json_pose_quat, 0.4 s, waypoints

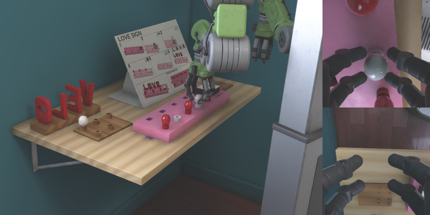R 405 -408 175, 0 0 -100, -35 94 0, 30, tips 18 -23 146, 18 23 147, -18 23 146, -18 -23 147. L 414 -64 72, 0 1 -100, -99 -11 0, 24, tips 18 20 147, 18 -20 147, -18 -20 147, -18 20 147. Base. Camera -723 1114 732, 69 -60 -40, -64 -76 4
{"right": {"position": [0.405, -0.408, 0.175], "rotation": [0.000, -0.178, 0.984, -0.001], "gripper": 0.030, "thumb": [0.018, -0.023, 0.146], "index": [0.018, 0.023, 0.147], "middle": [-0.018, 0.023, 0.146], "ring": [-0.018, -0.023, 0.147]}, "left": {"position": [0.414, -0.064, 0.072], "rotation": [0.004, -0.744, 0.668, 0.005], "gripper": 0.024, "thumb": [0.018, 0.020, 0.147], "index": [0.018, -0.020, 0.147], "middle": [-0.018, -0.020, 0.147], "ring": [-0.018, 0.020, 0.147]}, "base": [0.000, 0.000, 0.000]}

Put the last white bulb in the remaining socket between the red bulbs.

{"right": {"index": [0.018, 0.022, 0.147], "ring": [-0.018, -0.024, 0.146]}, "left": {"position": [0.420, -0.046, 0.126], "rotation": [0.004, -0.798, 0.603, 0.005], "gripper": 0.026, "thumb": [0.018, 0.021, 0.147], "index": [0.018, -0.021, 0.147], "middle": [-0.018, -0.021, 0.147], "ring": [-0.018, 0.021, 0.147]}}
